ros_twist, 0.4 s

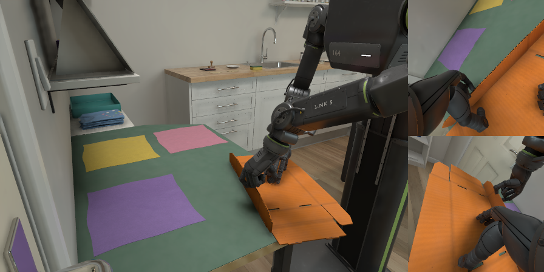R 345 34 13, 2 1 -100, 71 70 2, 81, tips 13 -7 103, 18 89 104, 3 90 105, -10 90 102, -24 88 86. L 470 133 50, -21 4 -98, -96 19 21, 26, tips 13 -12 90, 13 -63 92, 6 -37 63, -8 -33 56, -18 -33 50. Base. Camera 768 672 435, -24 -90 -37, -97 26 -1

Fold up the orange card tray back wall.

right_twist: {linear: {x: 0.000, y: 0.000, z: 0.000}, angular: {x: 0.00, y: 0.00, z: 0.00}}
right_gripper: {position: 0.080}
right_thumb: {thumb_x: 0.000, thumb_y: 0.000, thumb_z: 0.000}
right_index: {index_x: 0.000, index_y: 0.000, index_z: 0.000}
right_middle: {middle_x: 0.000, middle_y: 0.000, middle_z: 0.000}
right_ring: {ring_x: 0.000, ring_y: 0.000, ring_z: 0.000}
right_little: {little_x: 0.000, little_y: 0.000, little_z: 0.000}
left_twist: {linear: {x: -0.102, y: -0.005, z: 0.037}, angular: {x: -0.10, y: -0.42, z: -0.11}}
left_gripper: {position: 0.027}
left_thumb: {thumb_x: 0.000, thumb_y: 0.000, thumb_z: 0.000}
left_index: {index_x: 0.000, index_y: -0.010, index_z: -0.001}
left_middle: {middle_x: 0.000, middle_y: 0.000, middle_z: 0.000}
left_ring: {ring_x: 0.000, ring_y: 0.000, ring_z: 0.000}
left_little: {little_x: 0.000, little_y: 0.000, little_z: 0.000}
cmd_vel: {linear: {x: 0.000, y: 0.000}, angular: {z: 0.000}}
